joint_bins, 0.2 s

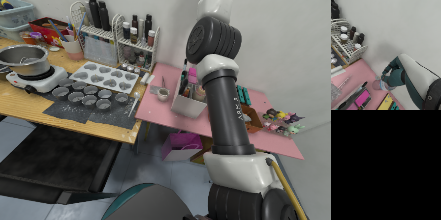R joints 125 27 44 -8 -109 -7, 608 -532 374, -2 -3 -100, 89 -45 0, 0, tips 15 40 124, 17 54 125, 6 44 71, -10 40 63, -22 39 57. Torso joints 91. Base. Head -38 36. Camera 231 -57 429, 39 -49 -78, -57 -79 21

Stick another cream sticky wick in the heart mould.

126 127 131 129 127 129 0 128 128 128 128 128 128 128 128 128 128 128 128 128 128 128 128 128 128 128 128 128
